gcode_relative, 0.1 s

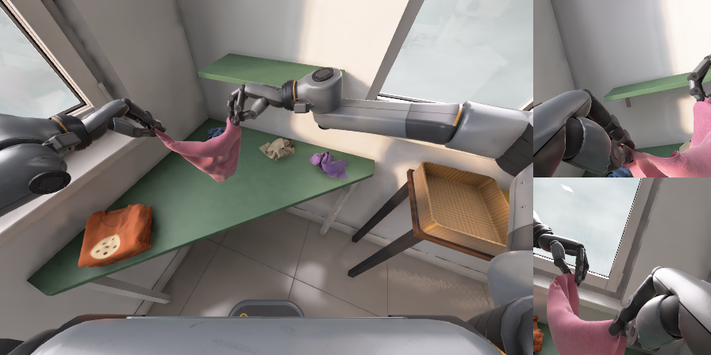R 539 77 1143, -7 63 -77, 47 70 53, 0, tips 11 53 119, 23 43 122, 6 69 124, -13 53 119. L 500 274 1139, 38 -52 -77, -88 4 -47, 0, tips 17 -42 123, 24 -52 125, 6 -50 126, -13 -47 121. Base. Head 0 50. Camera 127 0 1407, 64 0 -77, 0 -100 0

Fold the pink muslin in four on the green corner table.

T1 G91 G1 X-1.4 Y-0.8 Z-7.8 A0.0 B2.0 C-1.0 S0.0
T1 M100 (thumb) -1.0 -15.0 6.0
T1 M100 (index) 1.0 13.0 5.0
T1 M100 (middle) 0.0 2.6 1.7
T1 M100 (ring) -1.0 7.0 1.0
T2 G91 G1 X-0.7 Y2.5 Z6.8 A2.0 B-1.5 C0.5 S0.0
